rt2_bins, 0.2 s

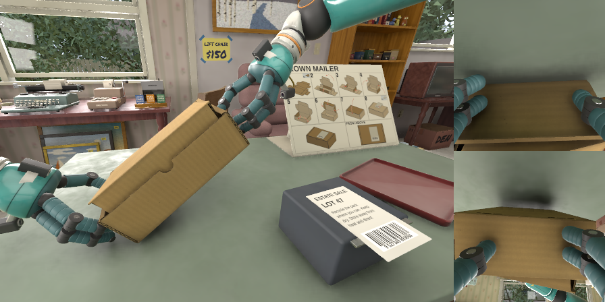R 538 -124 172, -12 70 -71, -97 -24 -8, 66, tips 0 -42 145, 12 40 147, -12 41 146. L 511 99 27, 12 -81 -58, 99 9 8, 86, tips 0 52 145, 12 -51 147, -12 -51 147. Base. Camera 193 -24 251, 89 -24 -39, -26 -97 0

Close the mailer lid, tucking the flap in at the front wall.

0 128 128 128 128 128 128 120 128 128 128 128 128 128 128 128 128 128 128 128 128 128 128 88 128 128 128 128 128 128 128 128 128 128 128 128
